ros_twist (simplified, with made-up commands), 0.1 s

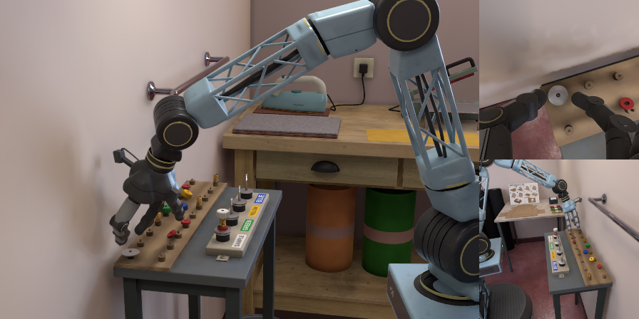R 743 -1 64, 38 -22 -90, -50 -86 0, 35, tips 0 -30 176, 30 125 157, 0 28 178, -30 125 157. Camera 495 1294 607, 2 -96 -28, -100 -2 0

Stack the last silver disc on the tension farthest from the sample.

twist: {linear: {x: 0.001, y: -0.003, z: -0.063}, angular: {x: 0.00, y: 0.00, z: 0.00}}
gripper: {position: 0.025}
thumb: {thumb_x: 0.000, thumb_y: 0.010, thumb_z: 0.000}
index: {index_x: 0.000, index_y: 0.000, index_z: 0.000}
middle: {middle_x: 0.000, middle_y: -0.010, middle_z: 0.000}
ring: {ring_x: 0.000, ring_y: 0.000, ring_z: 0.000}
